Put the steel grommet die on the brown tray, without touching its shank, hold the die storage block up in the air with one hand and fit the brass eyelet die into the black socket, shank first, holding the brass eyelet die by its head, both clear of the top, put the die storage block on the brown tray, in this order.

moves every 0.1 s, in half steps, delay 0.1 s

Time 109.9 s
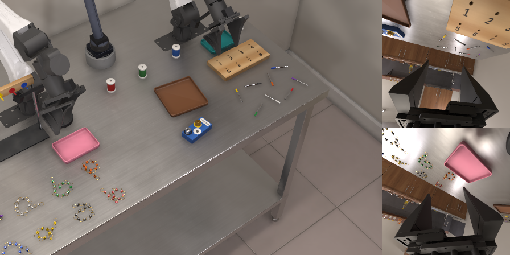C550 R428841535545578455512544589075 L549842622544568441579502561075

hold
R510498487
R522496469498500498493
R552494461501500496500
R581496465505498495495
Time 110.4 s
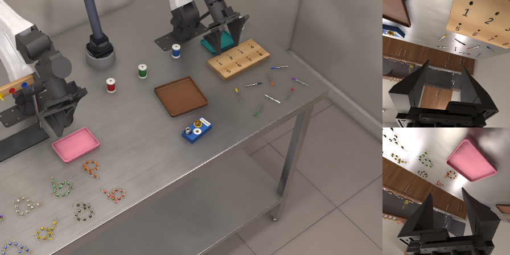C550 R433841531545578456513543589068 L549842622544568441579502561075

R605498484509498493500
R611506513513498490496
R613508533518496488500
R612508539520496489495
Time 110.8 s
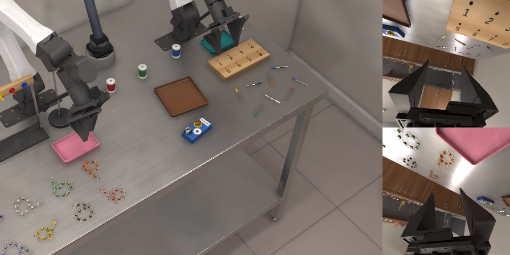C550 R453842532551578464513535593059 L549842622544568441579502562075

R614506540517496490500
R615508542518496488496
R617510544520496489500
R617512542520496489495
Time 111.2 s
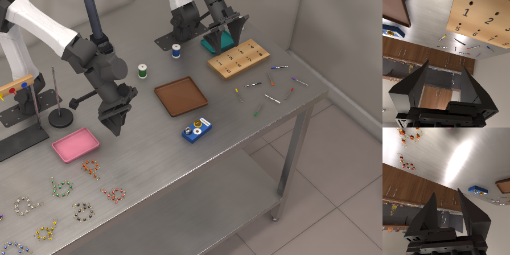C550 R476844540557578475513521597050 L549842622544568441579502561075

R613510542518496488500
R613508544518496488496
R615508542517496490500
R618510540517496490500
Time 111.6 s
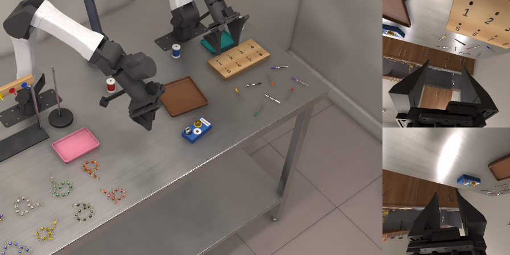C550 R497846548563576486512509599041 L549842622544568441579502562075

R608520537515496492500
R593534531511498495500
R571540524
R554536517
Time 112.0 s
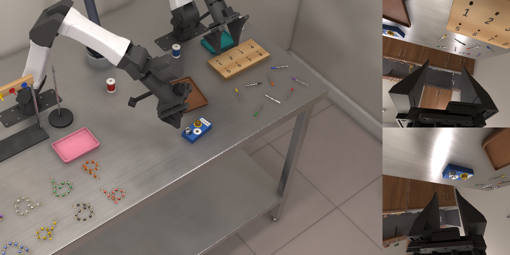C550 R516851553566575492511502599041 L549842622544568441579502562075

R535526511
R519514507500500498500
R510506503
hold
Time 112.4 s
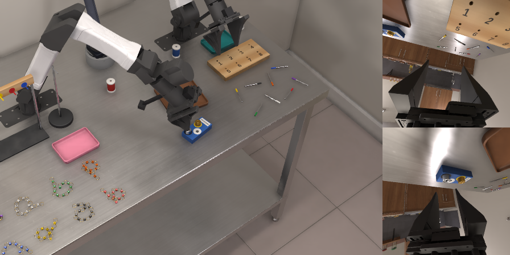C550 R520854555566574492510501599041 L549842622544568441579502562075

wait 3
R501518504
R499530508502500500500
R499538508
R499538506
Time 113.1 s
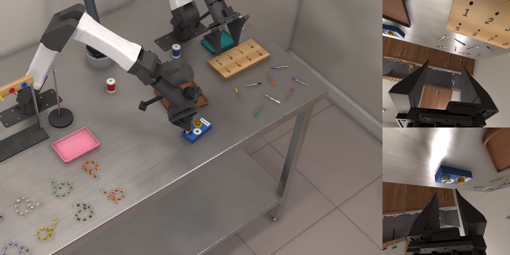C550 R520857556567574493510500599041 L549842622544568441579502561075

R501536504
R499534504502500500500
R499526504
hold
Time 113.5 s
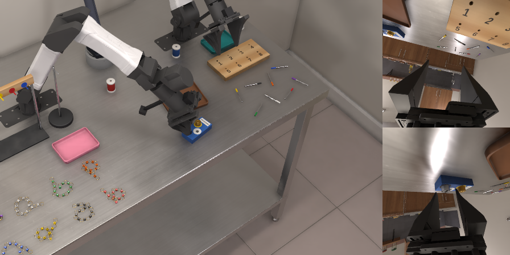C550 R520862556567573493510500599041 L549842622544568441579502562075

hold
R500508502502500502460
hold
hold
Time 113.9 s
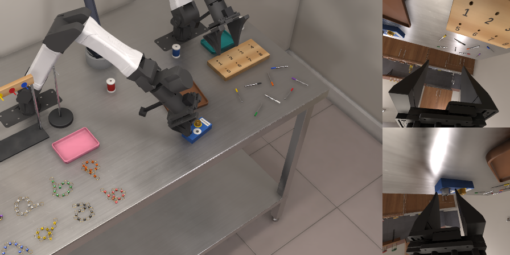C550 R520862556567574493510500599019 L549842622544568441579502561075

R499506504
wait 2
R499488504500500500500
R498470502500500498500
R498456500
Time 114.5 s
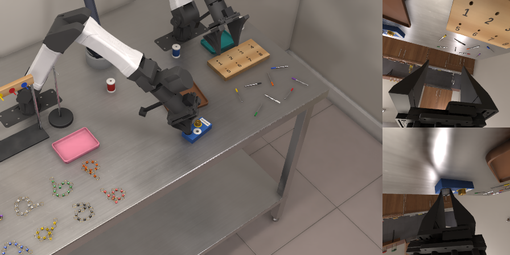C550 R520861556567574493510500599017 L549842622544568441579502561075

R502448502
R506444503
R508446503
R506462499
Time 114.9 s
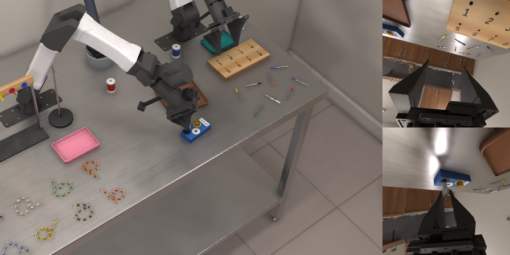C550 R519854556567574493510500600017 L549842622544568441579502561075

hold
hold
R497492522500494498500
R490494543500488498500
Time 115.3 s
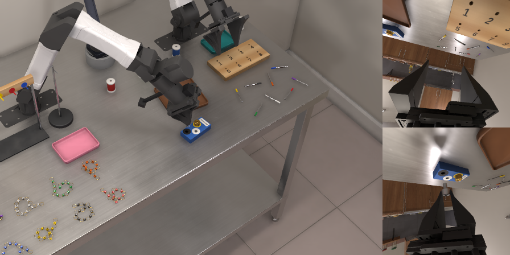C550 R520852556567574493510500600017 L549842622544568441579502562075

R485500569498482498500
R484502589498476498500
R484506603500472498500
R484508603500472498500
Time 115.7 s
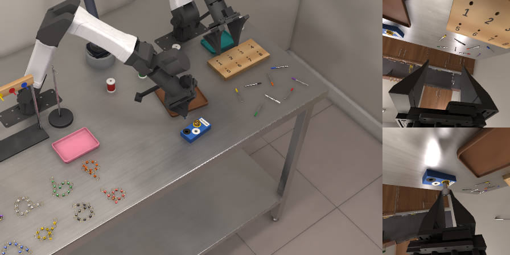C550 R516853571567574502497500600017 L549842622544568441579502561075

R484520587500476498500
R485532567500482498500
R491538535500490500500
R498534516
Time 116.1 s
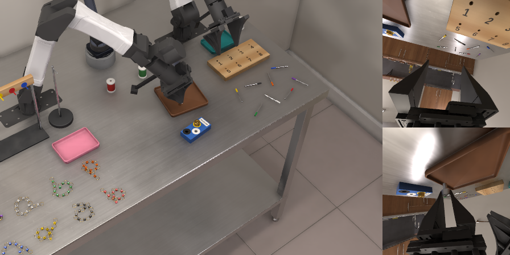C550 R513860586565575512483500599017 L549842622544568441579502562075

R503528504
R501524504
hold
R494518501
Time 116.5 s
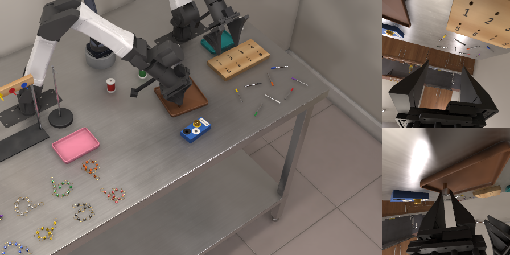C550 R514862587567573512482500598017 L549842622544568441579502562075

R492518501499498504500
hold
hold
R490520501499498506520 L499500492500506500500
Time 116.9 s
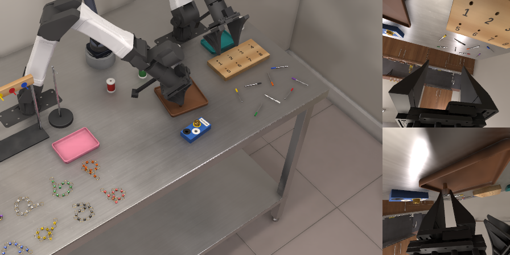C550 R514862587568573512482501598017 L549842622544568441579502562075

R490514503 L498500482500512500500
R493486507500498502500 L496500473500520498500
R499456506500500498500 L493498465498526498500
R509432491501502494500 L488502454498532498500
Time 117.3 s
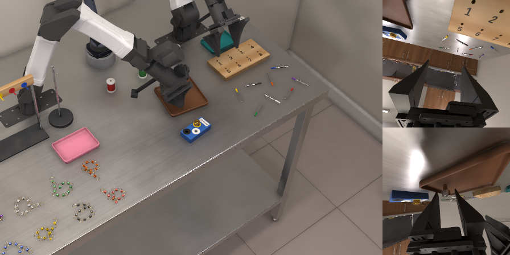C550 R513862587567574512482501598037 L548843619538569438584502554075

R520426470501506494500 L485504448498536498497
R536452444501510494500 L483506445500540500500
R549484420501514494500 L485506446500540500500
R552512410501516494500 L487508446500540498500
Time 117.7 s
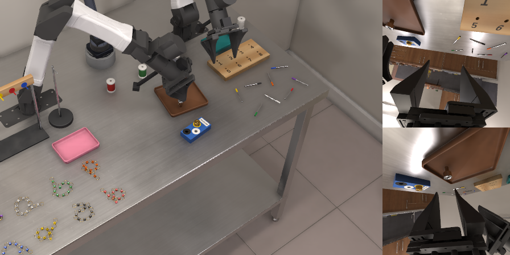C550 R518851580570571509486501599037 L545845610522569431595502532072

R545524417501516496500 L485508448500540498500
R532526440500514498500 L488508452500536500500
R524522459500510498500 L490508456498532500500
R515514476 L492506467498524500500
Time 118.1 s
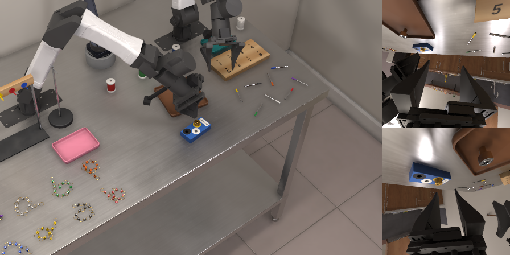C550 R525855567572570503496501600037 L543847602506570429599502510072

R510504485 L493502475498518498500
R507500491500502498500 L498498484
hold
L503496494498502500500
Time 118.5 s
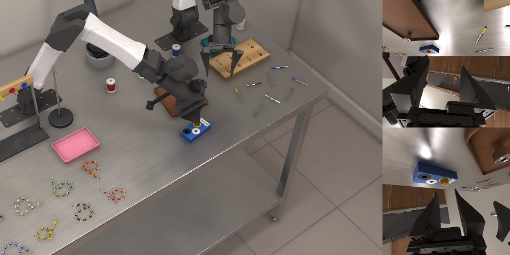C550 R527856564572569501498501600037 L542848597497570428600502498072

hold
hold
hold
R502520498
R502534498500502502500
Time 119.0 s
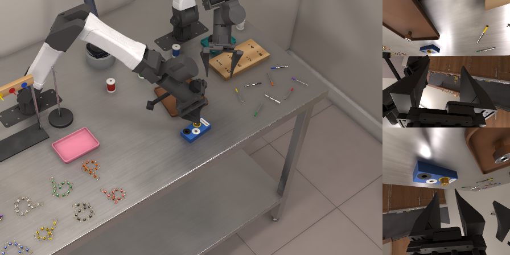C550 R527856564572569501498501600037 L542848597497570428600502497072

R499540496
R495536495
R497524496
R498516500
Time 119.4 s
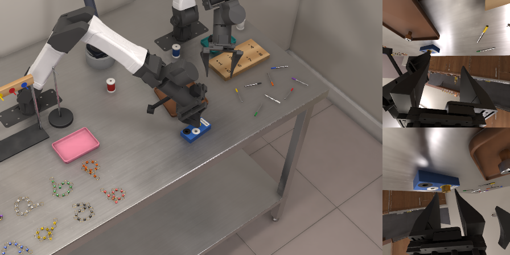C550 R527862564572569500499501600037 L542848597497570428600502497072

hold
hold
hold
R498510498500502502462
hold
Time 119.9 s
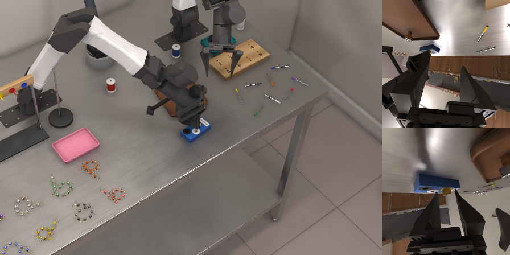C550 R527862564572569501499501600037 L542848597497570428600502497072

hold
R498508498502500502500
hold
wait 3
R498488498500500500500 L495504479500516500500
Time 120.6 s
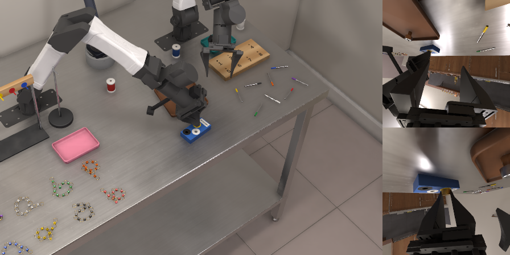C550 R527862563572569500499501600018 L542848597497570428600502497072

R500464498 L487510460500532500500
R500444502500500498500 L480516437500552498500
R500424502501498496500 L473520418500568498500
R489412494499488494500 L470522409500574500500
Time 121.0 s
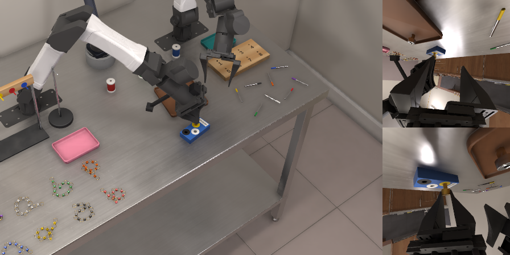C550 R526857564571570500499501600018 L539850588480570431596501472072

R478408495499476494500 L468528409500576500500
R463426493499466496500 L469532413502566500500
R452448494498462500500 L473538418502552500500
R452456498498460498500 L481536433502530500500
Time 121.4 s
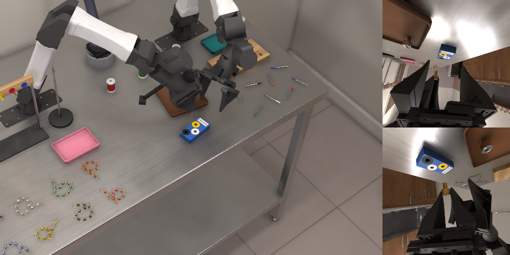C550 R519843563570570515478501598018 L533856568449570450570500429072

R456454498499460496500 L488530454
R460456499499462496500 L494520473
R462462497499466496500 L496512483
R478472499499480496500 L497506490
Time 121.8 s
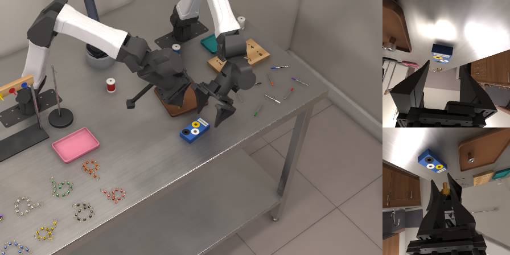C550 R510837562564570532454502589018 L531860562446570453567501425072

R492480499501492496500
hold
hold
hold
L490508499498498498500
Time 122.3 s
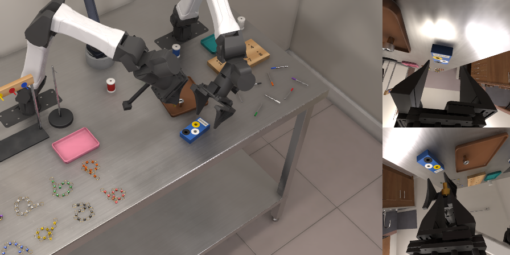C550 R509836562563569534451501587018 L531860562446570453566501425072

L477514503499494496500
L473522504500494498500
L480524501500494498500
L490528499500496498500
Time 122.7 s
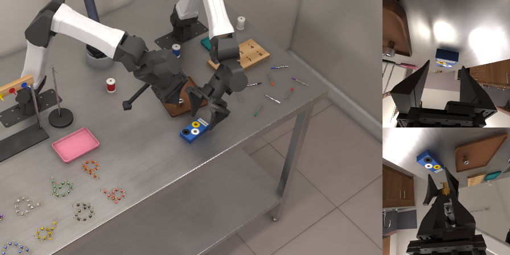C550 R509836562563569534451501587017 L527865562449571452569501428072

L496532503502498498500
L500524502502500500500
hold
hold
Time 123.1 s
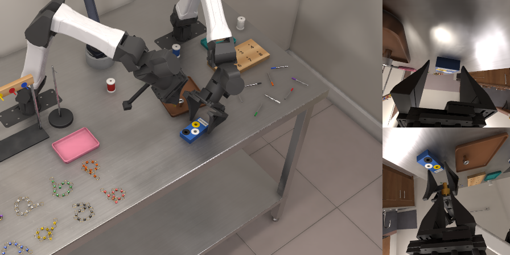C550 R509836562563569534451502587017 L527868563449572452570501428072

L496508501500500500486
hold
L500506502502500500500
hold
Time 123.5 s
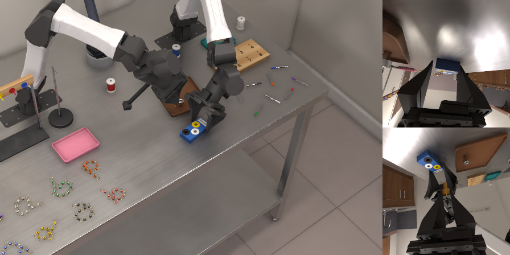C550 R509836562563569534451502587017 L527869563450571452570500428058

L498504502502500500460
L498504500502500500460
L500504500502500500490
L500504500502500500490
L498504500500500500490
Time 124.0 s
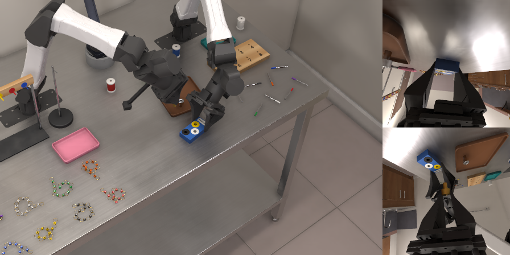C550 R509836562563569534451502587017 L527869563449571452570501428045

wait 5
L498478498500500500500
L498452498496500497500
L497432504
R504488501 L494426513494502499500
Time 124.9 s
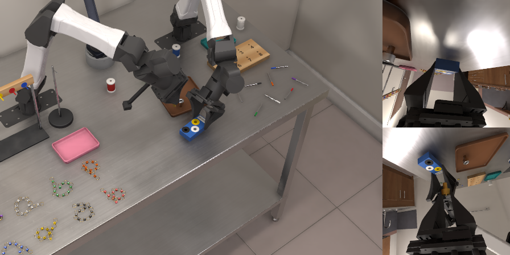C550 R509836562563569534451502587017 L526863564450572452570501428045

R513492508498498498500 L492434529494504499500
R523496511 L486446543496504499500
R530500518 L485458548498504502500
R530504520 L486464545
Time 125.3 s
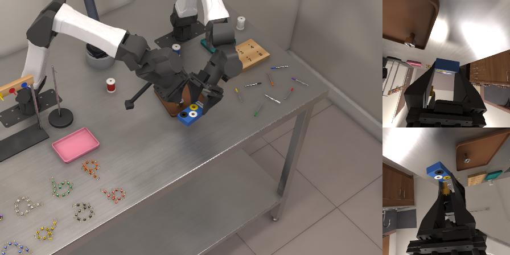C550 R512836564564569534451502587017 L524854571449572452568500427045

R520508519 L490476527
R508510513500500500500 L494486511
R503508508
hold
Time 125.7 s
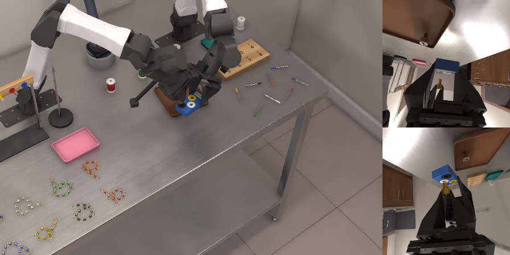C550 R514837567563569534451502587017 L523852575449572453568501427045

R502504502 L498492498496502499500
hold
hold
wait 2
R501506506500500498500
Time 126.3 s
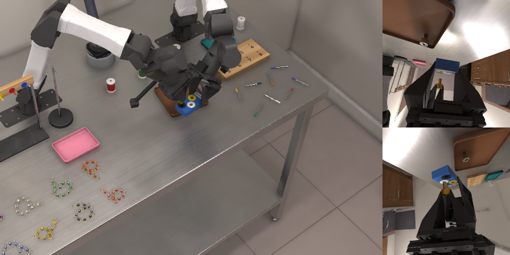C550 R514838567563569534450502587017 L523852575449572453568500426045

R501510510503500496500
R500512512503500494500
R503508510
R505508509
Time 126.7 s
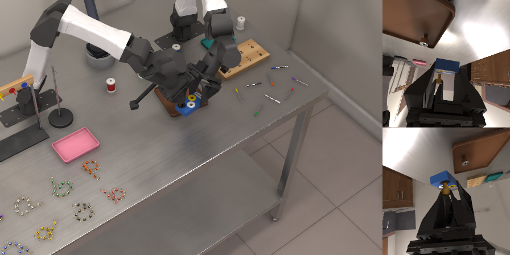C550 R514842569564568535451501587017 L523852575449572453568500427045

R503510506
R497514506502500500500
R493518507
R491522509
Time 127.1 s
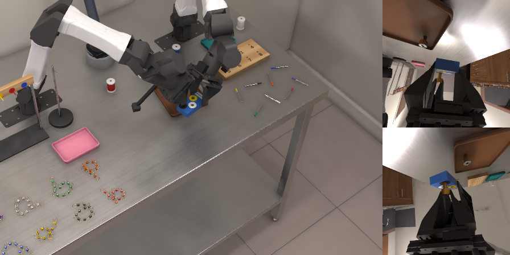C550 R515843569566566535451503587017 L524853575451574454568500427045

R489526507
R487528506
R485532506
hold
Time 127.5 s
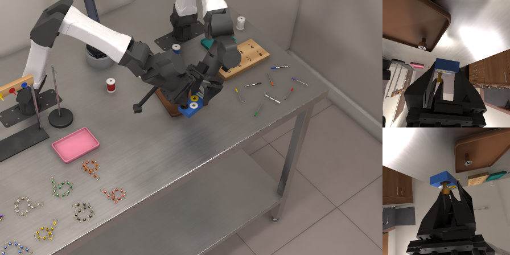C550 R516844570568565535451504587017 L526853576453575454569499428045

hold
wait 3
R490506497503502506500
R499486490506502501500
R501478490
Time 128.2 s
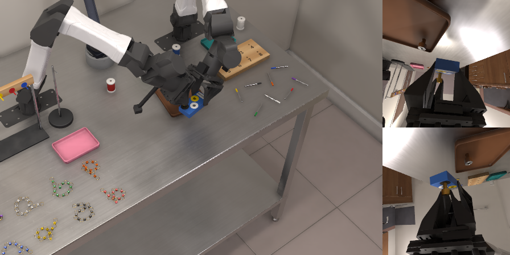C550 R516843569568564536451503587017 L525853576452575454569499427045

R502478486
R503492494
R503506504
R503510504500500500500
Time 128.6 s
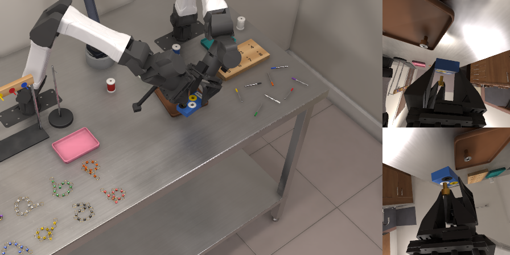C550 R516841568567564537451502587017 L524853576450573454568500427045

R503508504
hold
hold
hold
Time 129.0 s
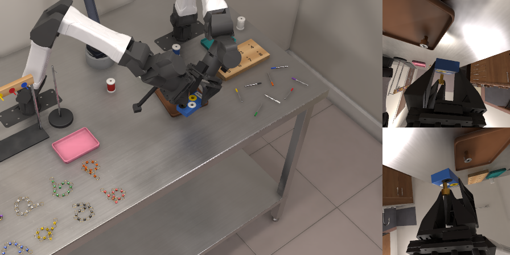C550 R516842569567564536451502587017 L524853576450573454568500427045

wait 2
R499500506
R497498510498500502500
R495504509497500504500
R493508507497500504500
R495512505 L495486493
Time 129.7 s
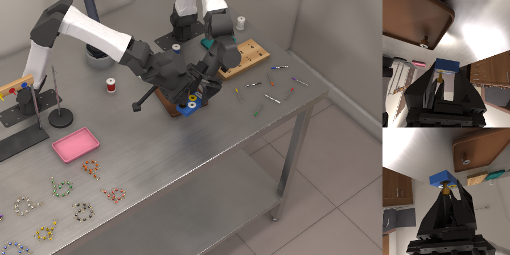C550 R516842570566566536451502587017 L524853576450573454568501427045

R497520506
R497524504
R496526503
R494532503
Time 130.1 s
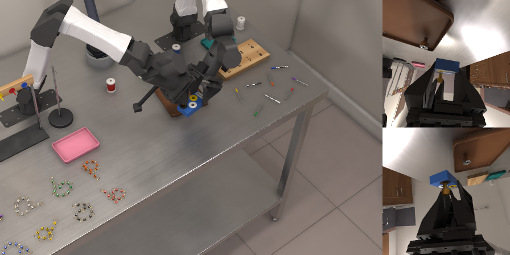C550 R516843570567565536451503587017 L525853576451574454569500427045

R492534503
R490534503
hold
hold
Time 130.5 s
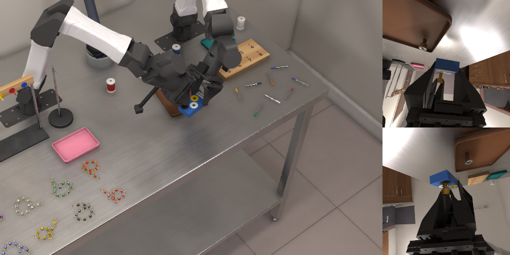C550 R517844570569563536451504587017 L525853576453575454569500428045

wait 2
R494508499503502508500
R499486494505502505500
R501474492504500503500
R500474488502500498500
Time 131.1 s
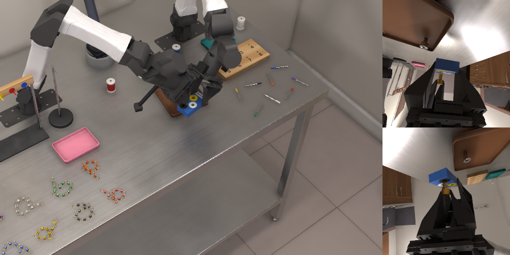C550 R517841569568564537451502587017 L524853576450574454568501427045

R501490494500500498500
R500506502500500500500
R500508502
R502506500
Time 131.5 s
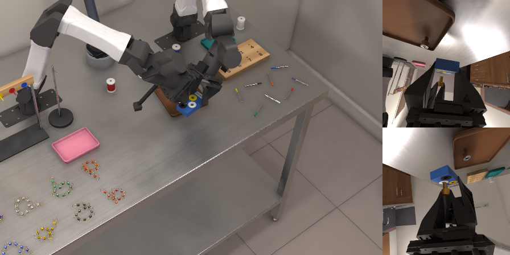C550 R516841569567564537451501587017 L524853576450573454568501427045

hold
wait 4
R499498504500500500500
R497496506498500502500
R495500507497500504500
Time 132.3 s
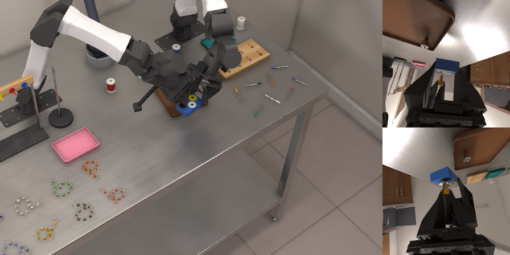C550 R516841570567565537451502587017 L524853576450573454568501427045

R495502507497500504500
R499506504
R502512502500500500500
R502516502
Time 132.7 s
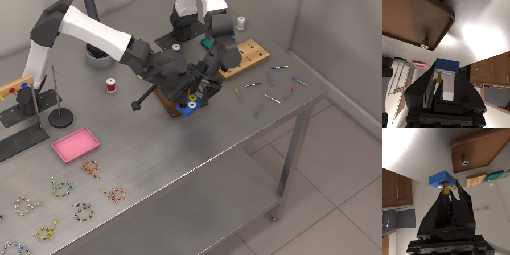C550 R515843570566566536451501587017 L524853576450573454568501427045

R502520502
R500526502
R500530502
R497530504
